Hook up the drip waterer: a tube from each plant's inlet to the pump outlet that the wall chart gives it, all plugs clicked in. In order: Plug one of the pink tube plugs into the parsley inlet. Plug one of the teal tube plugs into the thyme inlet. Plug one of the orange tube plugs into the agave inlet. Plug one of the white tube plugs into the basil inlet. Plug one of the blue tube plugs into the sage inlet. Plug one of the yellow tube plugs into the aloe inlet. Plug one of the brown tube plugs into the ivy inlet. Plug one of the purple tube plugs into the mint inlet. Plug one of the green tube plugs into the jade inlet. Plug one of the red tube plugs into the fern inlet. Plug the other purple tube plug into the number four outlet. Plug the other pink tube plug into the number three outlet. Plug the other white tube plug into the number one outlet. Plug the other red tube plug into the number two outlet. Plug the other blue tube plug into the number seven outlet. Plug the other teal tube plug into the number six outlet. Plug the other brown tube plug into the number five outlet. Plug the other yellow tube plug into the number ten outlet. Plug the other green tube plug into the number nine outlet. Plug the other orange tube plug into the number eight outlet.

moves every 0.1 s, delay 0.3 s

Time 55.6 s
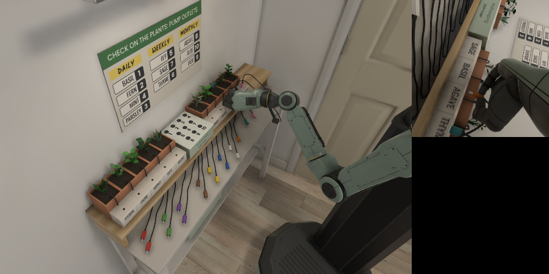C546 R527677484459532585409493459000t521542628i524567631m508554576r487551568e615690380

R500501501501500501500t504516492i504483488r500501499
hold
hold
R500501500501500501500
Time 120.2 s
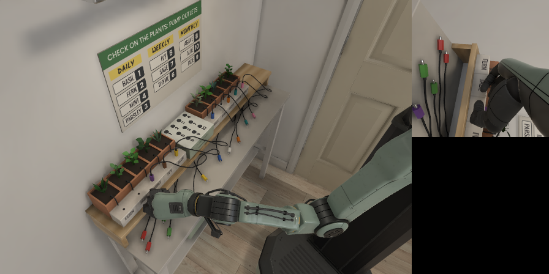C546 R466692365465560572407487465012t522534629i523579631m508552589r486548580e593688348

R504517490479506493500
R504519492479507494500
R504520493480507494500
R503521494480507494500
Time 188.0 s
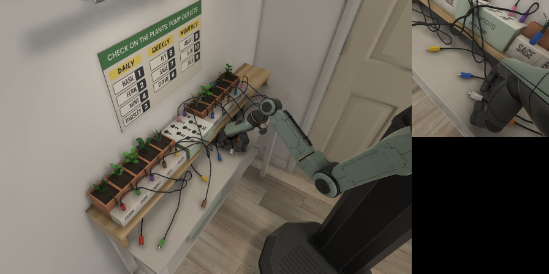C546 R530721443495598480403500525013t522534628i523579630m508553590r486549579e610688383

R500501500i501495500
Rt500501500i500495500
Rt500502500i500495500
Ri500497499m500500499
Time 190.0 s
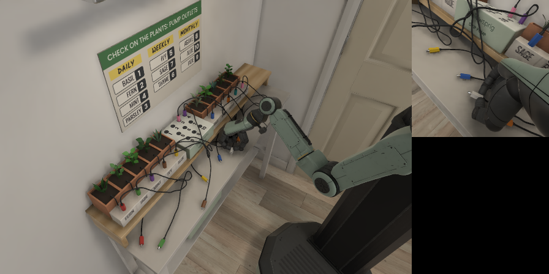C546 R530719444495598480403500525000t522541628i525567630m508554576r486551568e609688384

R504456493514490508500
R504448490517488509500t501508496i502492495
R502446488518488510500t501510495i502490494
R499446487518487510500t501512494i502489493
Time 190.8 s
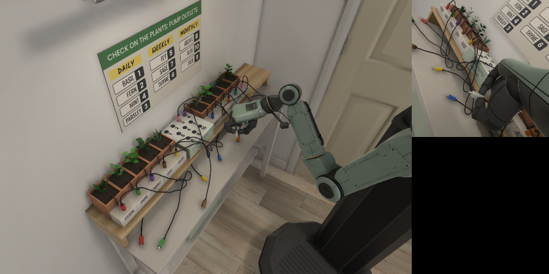C546 R530685438474595516404475493000t523542628i525567630m508554576r486551567e612690380

R471461486517487511500t502518491i504482489
R462469489518487511500
R456478492518488511500
R452488495518488511500
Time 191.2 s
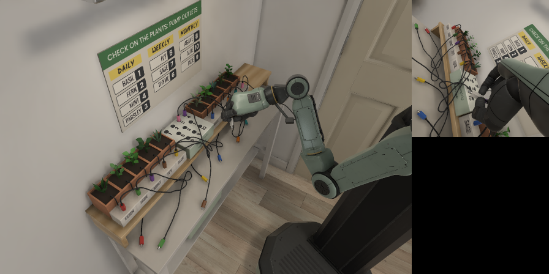C546 R522663433455583533412466466000t523542628i524567631m508554576r486551567e608688383

R450497499518487511500
R449505503518487511500
R449511506518488511500
R452516507517488511500
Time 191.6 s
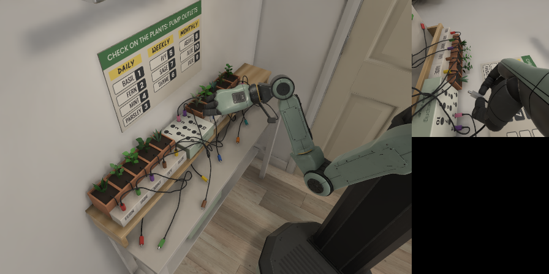C546 R501654430436564543427466441000t523542628i525567631m508554576r486551567e601686384

R456519508516489510500
R461522510515490510500
R464524511515490509500
R471522510512492507500
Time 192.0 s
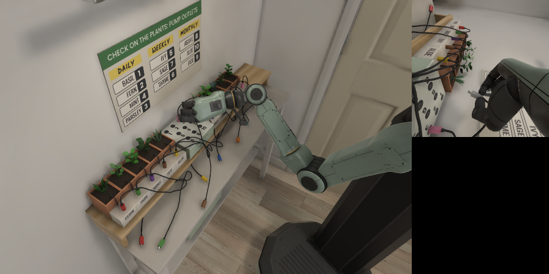C546 R478658432419541543445475421000t523542628i525567631m508554576r486551567e595684385

R481516507508494505500
R491510504505497503500
R497504502t502516492i504483489
Rt501512495i503487492m500501499r500501499
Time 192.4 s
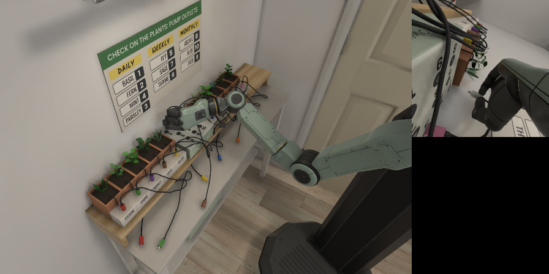C546 R463666436410522538459486410000t523542628i525567631m508554576r486551567e589679389

Rt500508497i502491495
hold
hold
Rt501508496m500500501r500500501
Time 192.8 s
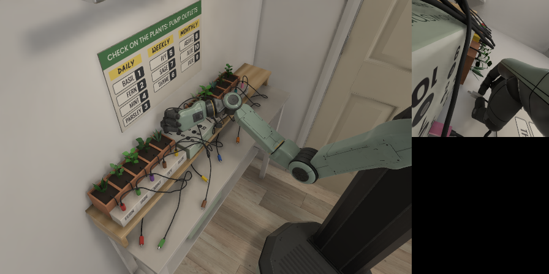C546 R462668437409519537460488409000t523542628i527567631m508554575r486552567e587678390

hold
R500503500
R500507500
R501511499500500501500
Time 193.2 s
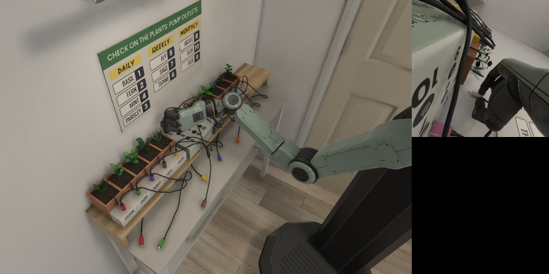C546 R462668437409520537460488409000t522542629i525567631m508555575r486552567e587678390

R501514499
R500514499499500501500
R500511499
R500509499
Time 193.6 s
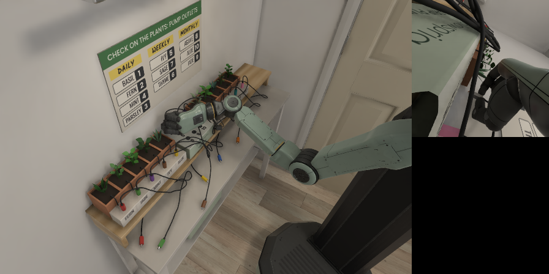C546 R462672437409519537460487409000t522542628i525567631m508555576r486552567e588679390

R500509499
R500507499
R500507499t502510496i502489494r500499500
R499507499t502512495i502488493
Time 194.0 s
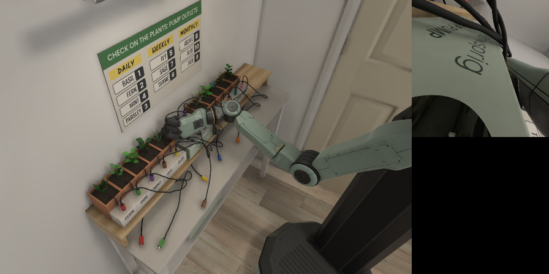C546 R462676436409518537460486409000t522542628i525567631m508555576r486552567e589680389

Rt503513494i502486491
Rt504515493i503484490
Rt504517492i501482488
Rt503518490
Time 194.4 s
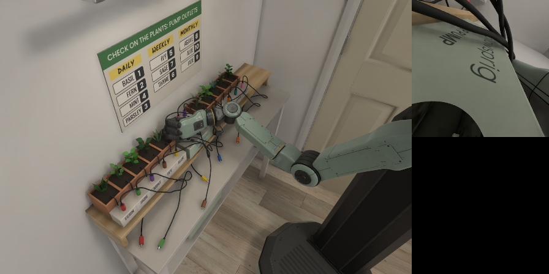C546 R462677436409518537460486409000t521542628i525567631m508555576r486552567e589680389

Rt505518490i503482487
R500504499
R500505498
R499505499
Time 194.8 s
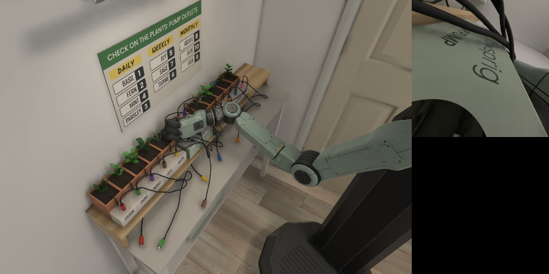C546 R462678436409518537461486409000t520542628i526567632m508555576r486552567e589680389

R499505499
hold
hold
R500503499t504513494i503486492
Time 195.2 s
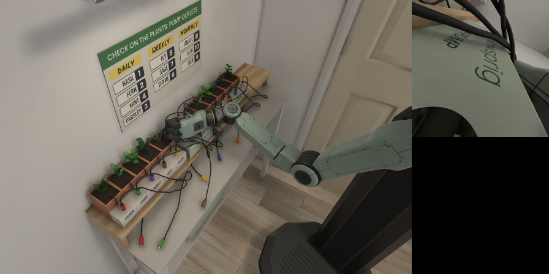C546 R462678436409518537460486409000t519542628i524567632m508555576r486552567e589680388

R501502500t501504499i501496498
Rt500499500i499500500
R500503500500500500500i499501500
R500501500t500498500
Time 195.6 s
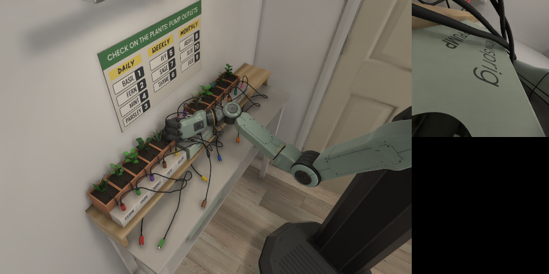C546 R462678436409518537461486409000t519542628i526567632m508555576r486552567e589680388

R500498500i500501500
R500495501t500497500i500503500
R500491501t500498500i499504499
R501489501t501499500i499504499m500499503r500499503
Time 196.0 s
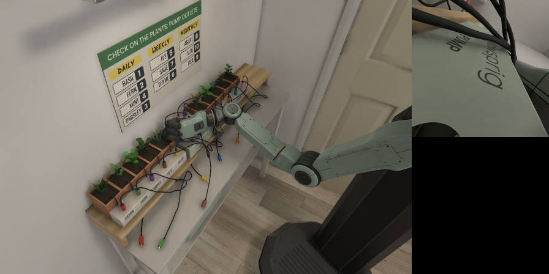C546 R462678436409519537461486409002t519541628i524568632m508555576r486552567e589680388

R501490500t502501500m500499507r500498507
R500494499t502502500i500500499m500500507r500497508
Rt502502500m500500507r500498508
Rm500499506
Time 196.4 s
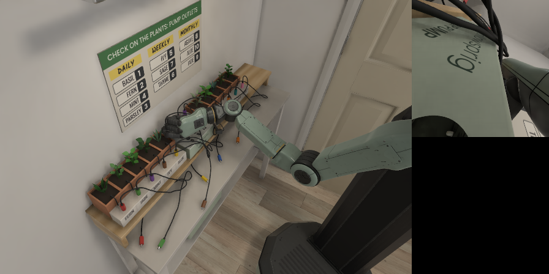C546 R462675437409518537461486409005t519539628i524573631m508554578r486551569e589680389

Ri500498500m500499506r500500504
Rt501504500i501495500
R501500500
Ri501495500
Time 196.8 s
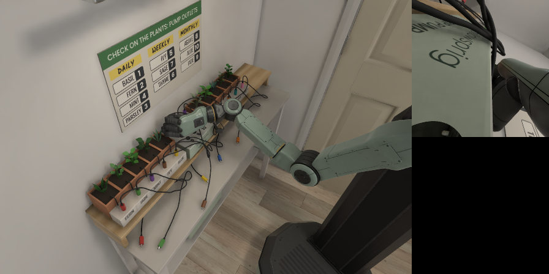C546 R462674436409519537461486409003t522541628i524572631m508553587r486548578e589680389

Rt500503500i500495500
Rt500503500i500495500
Rt500503500
Rt500499500i500499500
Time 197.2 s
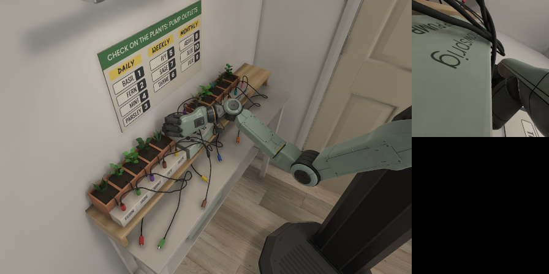C546 R462674436409518537461486409000t522544628i525567631m508553589r486548580e589680389

R499501500t501506497i502493496m500500498r500500498
R499503499t502513492i503487491m500500496r500500496
R499504498t503518490i504483488
R499507498t502513492i502487491m500500496r500500496
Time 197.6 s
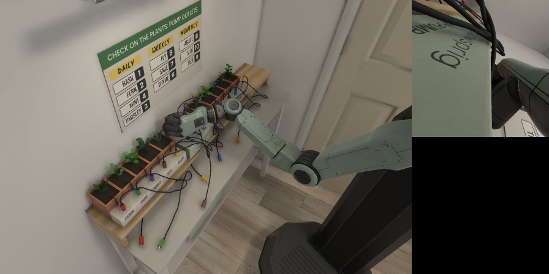C546 R462674436409518537461486409000t522546629i525564631m508553589r486548580e589680389

R499509499t502511495i502489494m500500496r500500497
R499512500t502508496i502491495m500500496r500500497
R499514500t501506498i501493497m500500496r500501497
Rt501503499i500495498m500500498
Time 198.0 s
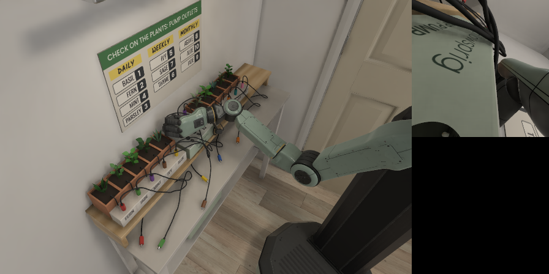C546 R462674436409518537461486409000t522549627i526562629m508553584r486548575e589680389

Rt500501500i499497499m500500501r500501500
R499510501m500500503r500500502
Rm500500504r500500503
hold
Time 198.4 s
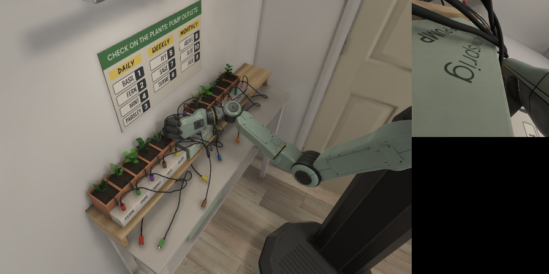C546 R462675435409518537461486409000t522549628i526562630m508553580r486549572e589680388

R498505501t500499500i500499499m500500502r500500502
R498502501t500494501i499506500m500500503r500499504
R499501501t501491501i499510500m500499504r500499505
Rt501491501i499511500m500499504
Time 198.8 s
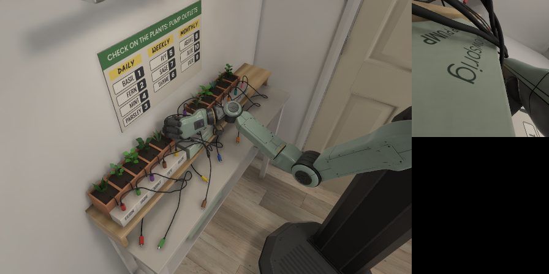C546 R462675436409518537461486409000t522548628i525563631m508553584r486549575e589680388

R500500500t501493501m500500503
R501500500t501495501i499502500
R503500499t501498500
R506498497t500499500i500502501
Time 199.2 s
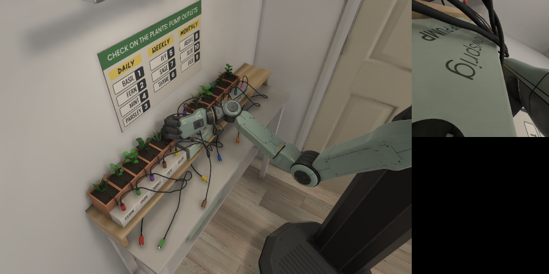C546 R462675436409518537461486409004t522540628i524574630m508552589r486548580e589680388

R512494495t500497500i500504500
R516489492
R518481485500502499500
R518474479499503497500
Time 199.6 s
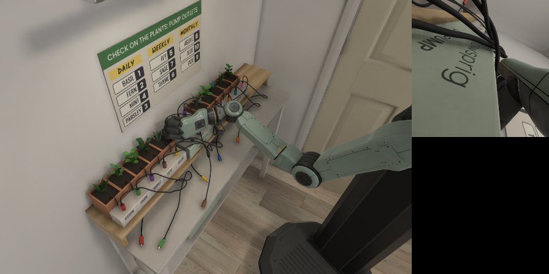C546 R464675435409519537460486409008t523537629i524576631m508552590r486548580e590681388

R517472469499503496500
R516475461499504496500
R513482454499504497500
R511490450499504497500
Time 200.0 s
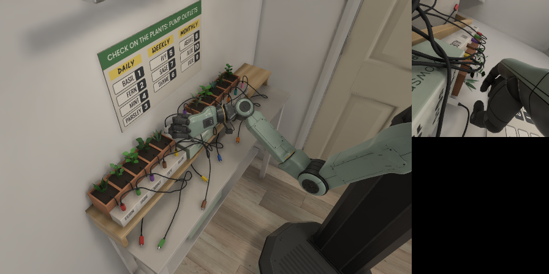C546 R472666427411522540457487411012t523534629i524579630m508552590r486548580e595684383

R508498447499504496500
R505504446499504496500
R501511447499504496500
R497517448499504496500
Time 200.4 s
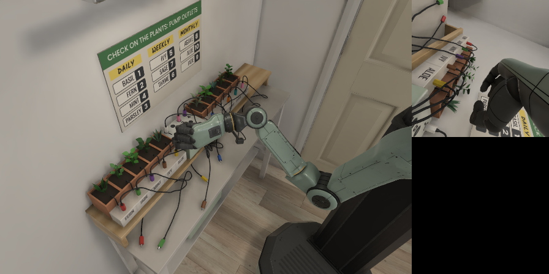C546 R478659407415528545450489414012t523534629i524579630m508552590r486548580e601689372

R494521451499504496500
R491525453499504496500
R487529455499504496500
R484532457499504496500
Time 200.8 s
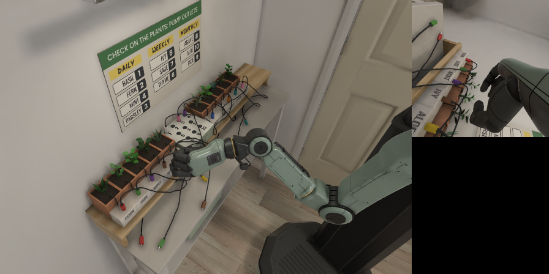C546 R478665384421534551444491418012t523534629i524579630m508552590r486548580e607692361

R481535461499504496500
R479537464499504496500
R477539468499503496500
R474540471498503496500
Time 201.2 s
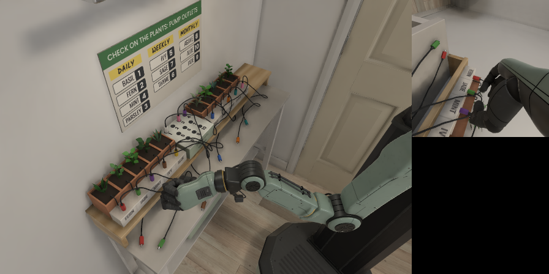C546 R472679364427539556437493422012t523534629i524579630m508552590r486548580e608693355

R472541475498504495500
R472541479499504495500
R473539483499503496500
R476536488499503497500
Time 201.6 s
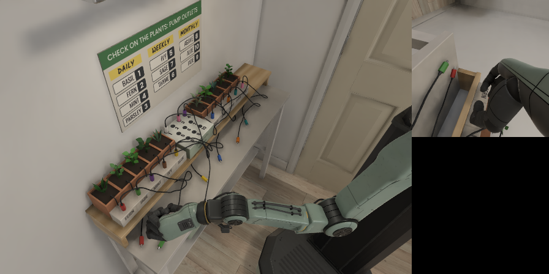C546 R462696351433545560432496427012t523534629i524579630m508552590r486548580e602691350

R483526494499502498500
R490515498
R496507500499500499500
hold
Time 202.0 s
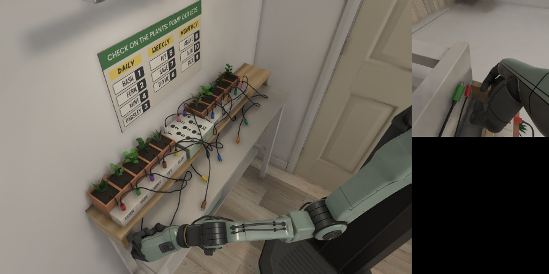C546 R451713344440549563428500431012t523534629i524579630m508552590r486548580e591687346

hold
hold
hold
hold
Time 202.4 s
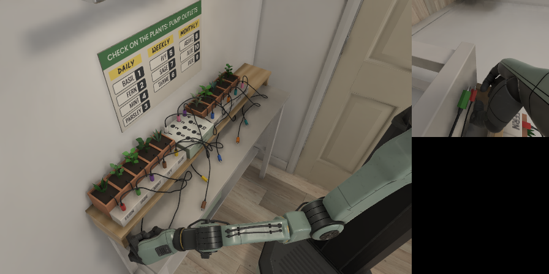C546 R449715343440550563427500431012t523534629i524579630m508552590r486548580e588686346

R499500501
hold
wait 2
R499501500501503501500
R498503500503507502500
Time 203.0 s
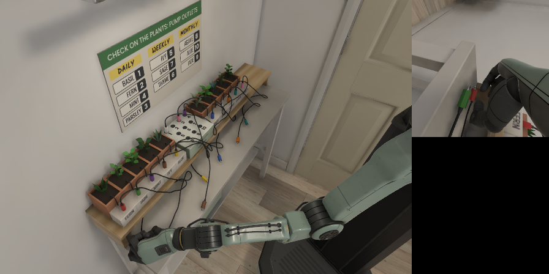C546 R449716344440550563427500431012t523534629i524579630m508552590r486548580e588686346

R497504500505510503500
R496504500506512504500
R495504499506513504500
R496505500506513504500
